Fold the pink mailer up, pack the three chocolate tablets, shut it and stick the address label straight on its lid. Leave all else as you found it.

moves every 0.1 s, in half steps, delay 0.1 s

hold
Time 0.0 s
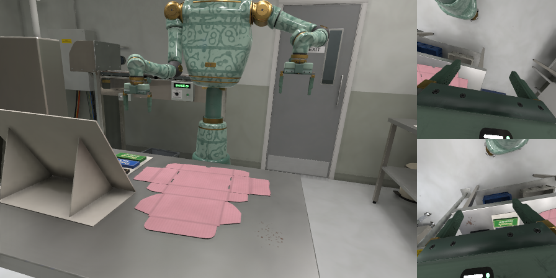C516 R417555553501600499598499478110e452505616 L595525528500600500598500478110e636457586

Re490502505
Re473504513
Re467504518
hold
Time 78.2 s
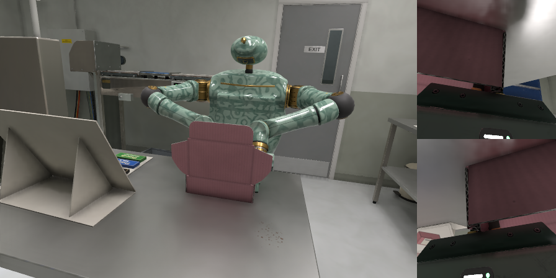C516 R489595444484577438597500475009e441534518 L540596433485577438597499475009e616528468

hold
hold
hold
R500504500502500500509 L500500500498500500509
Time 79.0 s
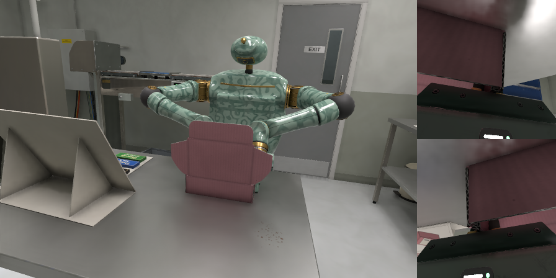C516 R489595444484578439597500475009e440533518 L540595433485577438597499475009e616528468

R500530502 L500526500
R500530500 L500528500
hold
R500522500 L500522498
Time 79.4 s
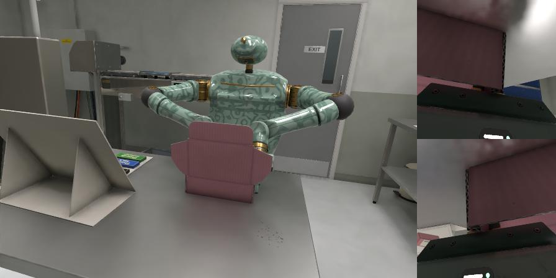C516 R489596444484579440597500475010e441534518 L539596433485577438597499476010e616528468

R500518500 L500516498
R500516500
hold
hold
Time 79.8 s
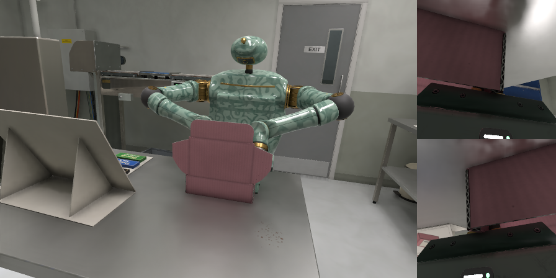C516 R489596444484579440597500475010e441534518 L539596433485577438597499476010e616528468

R500520500 L500518498
R500524500 L500522498
R500530500 L500526498
R500532500 L500528498
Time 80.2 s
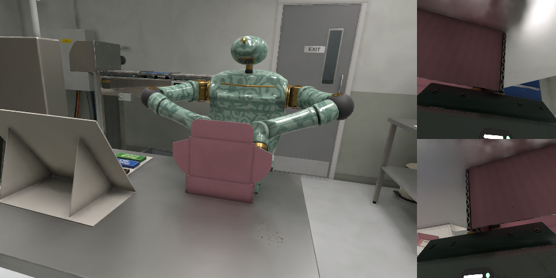C516 R489596444484579440597500475010e441534518 L539596433485577438597499476009e616529468

R500534500 L500530498
hold
L500530498
R498504496500500500500 L498504496500500500500
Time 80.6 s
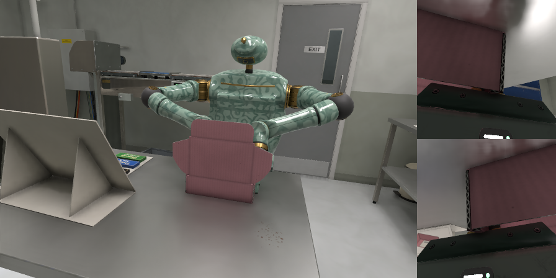C516 R489596444485579441597500475010e441534518 L540596433485578439597499476010e616529468

hold
R498502494 L498502494
hold
hold
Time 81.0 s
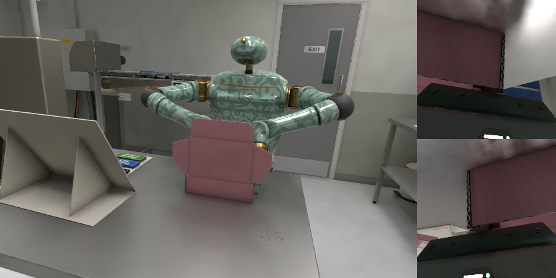C516 R489596443485580442597500475010e441534518 L539596432486579440597499476010e616528468

R500510498496500502540 L500510498498500500540
R500514496492500502540 L500512496496500502540
R500520496492502502540 L498516496496500502535
R498524498492502502516 L500520496
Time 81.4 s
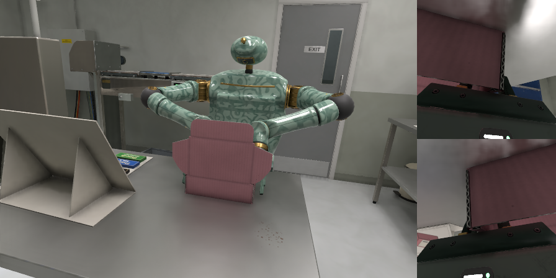C516 R489596443485579440597500475049e441534518 L539596432485578439597499476050e616529468

R500526498 L500524496496500502500
R500522500 L500526494
R500496504506500500500 L500528494
R502464508518500497500 L502522494496500500500
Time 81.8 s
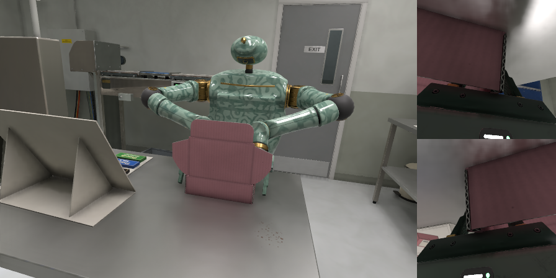C516 R489596443485578439597499475065e441535518 L539596432484578439597500475062e616529468

R501430512530492498500 L502494498504500496500
R501422524542482500500 L504462504516502493500
R484434539542470502500 L503428512527508487500
R459452556536460504500 L507420526537518482500
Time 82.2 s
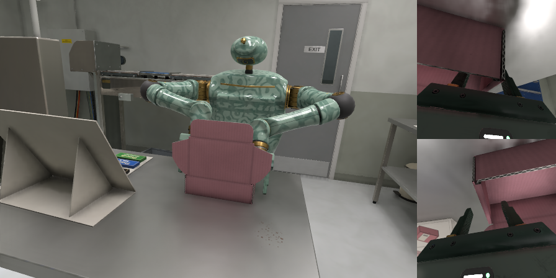C516 R489585446489590457598503481065e441525518 L539593432486583445597499475062e616526468

R428476568526452505500 L503434526535536482500
R408494577518448505500 L499456518527552485500
R400502581516446505500 L499478510514566491500
R400502581516444507500 L500492506506574496500
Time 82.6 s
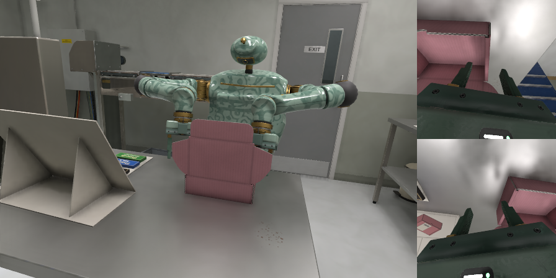C516 R475579459497596473599507515065e430522529 L540580436488594469587495452062e617517469

R400502581514444507500 L500500502504576500500
R398502581514444507500 L500502502504576500500
R396502583516446507500 L500502504502576500500
R396502583516446507500 L502502504502576500500
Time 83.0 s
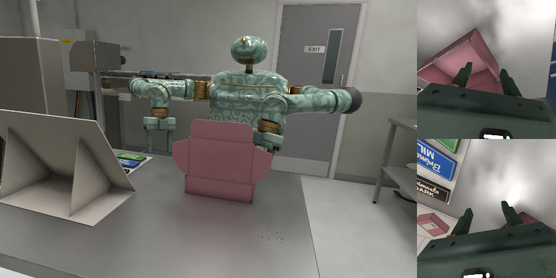C516 R454579476501598482584509553065e418526550 L540579437476596483549497413062e622524470

R396502583514444507500 L502502502502578500500
R396502583514444507500 L502502502502576500500
R396502583516444507500 L500508504502560500500
R402502577514448507500 L500516504500542500500
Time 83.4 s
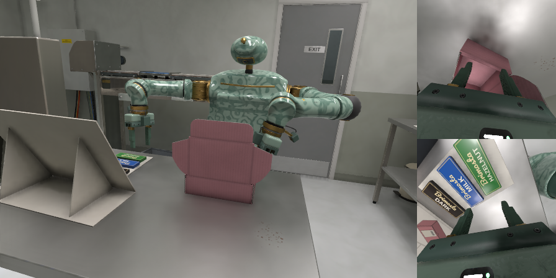C516 R432580493502600492556505583065e413528568 L540579438471596500495499400062e622529469

R437500549510468505500 L498526502500522500500
R477500519504488502500 L496532502500508500500
L498522500
hold
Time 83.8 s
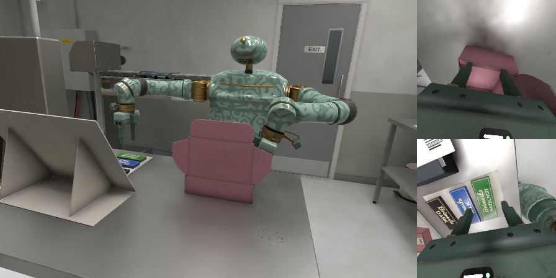C516 R418580504500600499534501594065e412529576 L540582438471596507475499403062e620533469

R500500498
hold
R498504498502500500497
R484526501502498500500
R472550503502496500500
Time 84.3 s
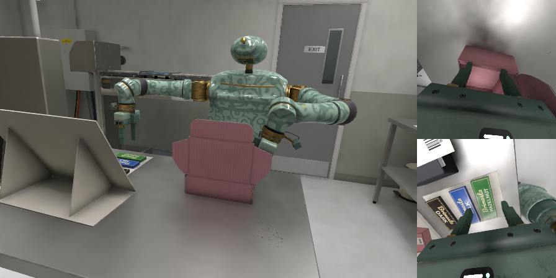C516 R418580504500600499534501594063e412529576 L540583438471596507475499403062e619533469

R470556502
R478552501
R488546499
R496540500
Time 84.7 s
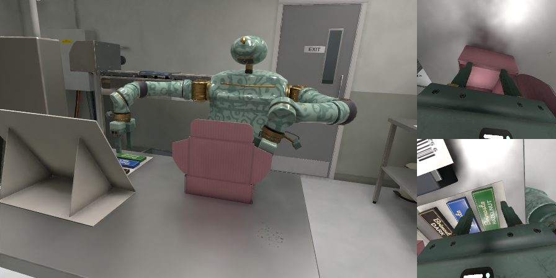C516 R413591504500600500532500595062e412531577 L540583438471596507475500403062e619533469

R500524498500498500500
R500508498
hold
hold
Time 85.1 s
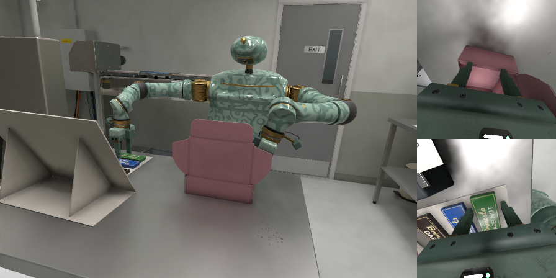C516 R413596505500600500531500595062e412533576 L540583438471596507475499403062e619533469

R500500498500500500460
R500500498500500500460
R500500498500500500460
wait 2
R500502498500500500460
R500502498500500500490
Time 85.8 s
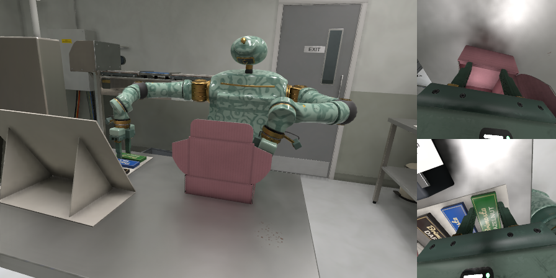C516 R413596505500600500531500595049e412532576 L540583438471596507475499403062e619533469

R500502498500500500490
R500482498500500500490
R502446496e500484502
R515428481e501478484
R534438454e502480454
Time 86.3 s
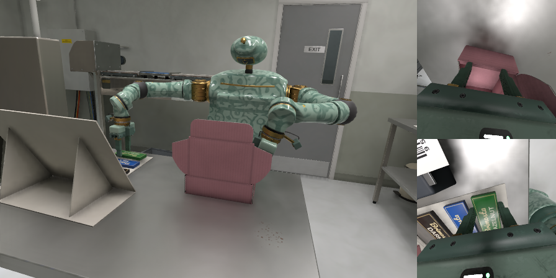C516 R413591504500600500531500595049e412531577 L540583438471596507475500403062e619533469

R556458429502498500500
R571472409
R579478402500498500500
R581480400500496500500
